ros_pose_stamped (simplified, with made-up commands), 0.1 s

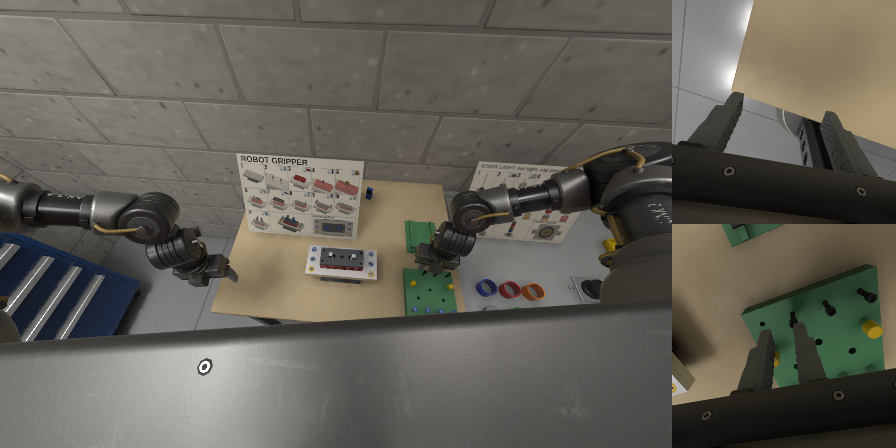R 352 -308 87, 0 0 -100, -27 -96 0, 20. L 335 316 151, 0 0 -100, 0 -100 0, 76. Base. Camera 117 -5 793, 51 -3 -86, -6 -100 0
right_pose: {position: {x: 0.3516, y: -0.3075, z: 0.0869}, orientation: {x: -0.990, y: 0.138, z: -0.001, w: 0.001}}
right_gripper: {position: 0.0199}
left_pose: {position: {x: 0.3354, y: 0.3161, z: 0.1508}, orientation: {x: 1.000, y: 0.000, z: 0.000, w: 0.002}}
left_gripper: {position: 0.0759}
base: {forward: 0.0000, left: 0.0000, turn_left: 0.000}

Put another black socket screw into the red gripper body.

right_pose: {position: {x: 0.3497, y: -0.3165, z: 0.0746}, orientation: {x: -0.997, y: 0.079, z: -0.001, w: 0.002}}
left_pose: {position: {x: 0.3356, y: 0.3167, z: 0.1507}, orientation: {x: 1.000, y: 0.000, z: -0.001, w: 0.002}}
base: {forward: -0.0001, left: 0.0000, turn_left: 0.000}
